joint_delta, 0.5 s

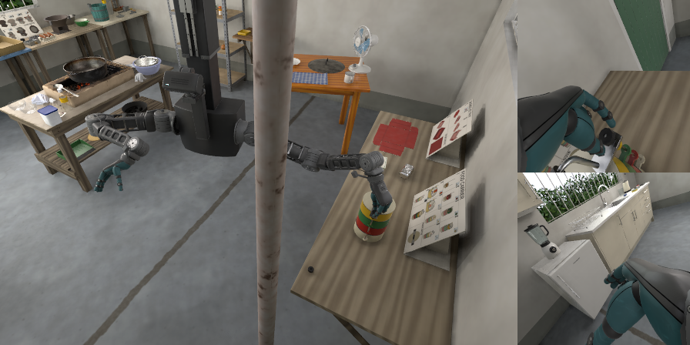R joints 98 69 -90 140 -141 103 -11, 504 -286 297, 81 17 -55, 13 -98 -12, 96, tips 15 -12 123, 21 106 124, 4 106 125, -13 107 122. L joints -12 64 65 75 47 -89 -7, 296 851 238, 0 1 -100, -75 -66 0, 5, tips -2 -32 125, 31 -61 126, 7 -44 70, -10 -41 63. Torso joints 254. Base. Camera 1248 593 1219, -72 -19 -66, -25 97 -1

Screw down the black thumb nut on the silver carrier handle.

L500500500500500500500508t517504499i484495499m500500499r500500500 B500500500
